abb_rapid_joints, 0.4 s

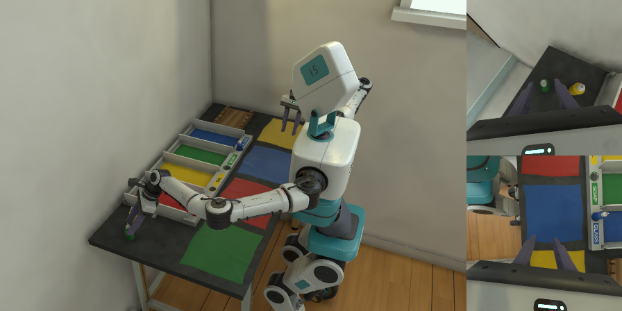R joints 65 105 -48 132 118 -89 -48, 272 -343 970, 5 26 -97, 98 -18 0, 46. L joints 90 45 -94 69 -119 72 -111, 673 431 885, 42 34 -84, 62 -78 0, 54. Torso joints 304. Base. Camera -115 1294 2058, 31 -74 -60, -92 -39 1
T_ROB_R: MoveAbsJ [65.5,104.9,-48.3,132.3,117.9,-88.7,-47.8], vmax, fine, tool0;
T_ROB_R: g_MoveTo 45.8;
T_ROB_L: MoveAbsJ [89.7,45.2,-94.4,69.1,-118.7,71.7,-111.3], vmax, fine, tool0;
T_ROB_L: g_MoveTo 53.9;
Set_torso [303.7];
Set_base [0.0,0.0,0.0];

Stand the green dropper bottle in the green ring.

T_ROB_L: MoveAbsJ [87.5,44.1,-94.8,66.2,-119.4,68.6,-111.8], vmax, fine, tool0;
